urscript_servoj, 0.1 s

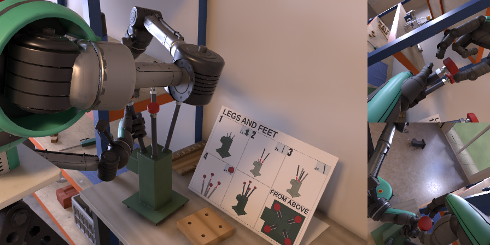R joints 74 14 -79 82 90 -76 -51, 422 83 394, 15 -16 -98, -41 89 -21, 36, tips 15 21 125, 24 71 126, 6 71 125, -10 40 65, -21 40 58. L joints -1 -1 -39 78 75 64 29, 480 47 319, 94 -26 21, -28 -95 11, 0, tips 64 -97 78, 23 -44 58, 5 -45 55, -12 -45 56, -29 -44 69. Torso joints 438. Base. Camera -284 -741 897, 66 58 -48, 66 -75 1
servoj([1.2915, 0.2363, -1.3770, 1.4383, 1.5695, -1.3216, -0.8907]) # right
rq_move(161) # right
set_thumb([0.015, 0.021, 0.125]) # right
set_index([0.024, 0.071, 0.126]) # right
set_middle([0.006, 0.071, 0.125]) # right
set_ring([-0.010, 0.040, 0.065]) # right
set_little([-0.021, 0.040, 0.058]) # right
servoj([-0.0202, -0.0246, -0.6818, 1.3639, 1.3077, 1.1095, 0.5075]) # left
rq_move(255) # left
set_thumb([0.064, -0.097, 0.078]) # left
set_index([0.023, -0.044, 0.058]) # left
set_middle([0.005, -0.045, 0.055]) # left
set_ring([-0.012, -0.045, 0.056]) # left
set_little([-0.029, -0.044, 0.069]) # left
set_torso([0.438])
set_base([0.000, 0.000, 0.0000])

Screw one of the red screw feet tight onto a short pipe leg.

servoj([1.3334, 0.0349, -1.3852, 1.1165, 1.7134, -1.6190, -1.4556]) # right
rq_move(169) # right
set_index([0.024, 0.067, 0.126]) # right
set_middle([0.006, 0.069, 0.126]) # right
set_ring([-0.010, 0.040, 0.066]) # right
set_little([-0.021, 0.039, 0.059]) # right
servoj([-0.0332, -0.0307, -0.6784, 1.3809, 1.3183, 1.1018, 0.4708]) # left
set_thumb([0.064, -0.096, 0.080]) # left
set_index([0.023, -0.045, 0.056]) # left
set_middle([0.005, -0.046, 0.053]) # left
set_ring([-0.012, -0.046, 0.053]) # left
set_little([-0.029, -0.043, 0.067]) # left
set_base([0.000, 0.000, -0.0001])
